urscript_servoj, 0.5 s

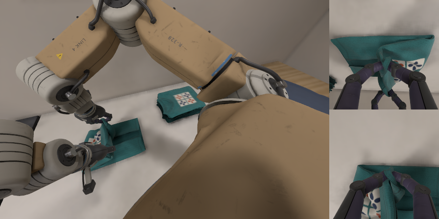R joints 118 -1 -122 93 -65 4 -53, 473 -125 80, 34 -13 -93, -56 -82 -9, 2, tips 0 1 145, 0 19 145. L joints 108 -8 -99 109 -68 -13 84, 335 -53 80, 30 -28 -91, 56 83 -6, 1, tips 0 9 145, 0 -8 145. Torso joints 430. Base. Head -54 49. Camera 74 -63 495, 38 -53 -76, -81 -58 0
servoj([2.0585, -0.0121, -2.1376, 1.6213, -1.1312, 0.0679, -0.9313]) # right
rq_move(252) # right
set_thumb([0.000, 0.001, 0.145]) # right
set_index([0.000, 0.019, 0.145]) # right
servoj([1.8820, -0.1410, -1.7364, 1.9003, -1.1823, -0.2267, 1.4602]) # left
rq_move(254) # left
set_thumb([0.000, 0.009, 0.145]) # left
set_index([0.000, -0.008, 0.145]) # left
set_torso([0.430])
set_base([0.000, 0.000, 0.0000])
set_head([-0.9488, 0.8616])

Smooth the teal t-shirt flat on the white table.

servoj([2.0420, 0.1797, -2.1420, 1.8949, -1.0477, -0.1619, -0.8354]) # right
rq_move(255) # right
set_thumb([0.000, 0.011, 0.139]) # right
set_index([0.000, 0.005, 0.140]) # right
servoj([1.8494, -0.2496, -1.7516, 1.8426, -1.1876, -0.2616, 1.5067]) # left
rq_move(255) # left
set_thumb([0.000, -0.002, 0.140]) # left
set_index([0.000, 0.007, 0.138]) # left
set_base([0.000, 0.000, -0.0001])
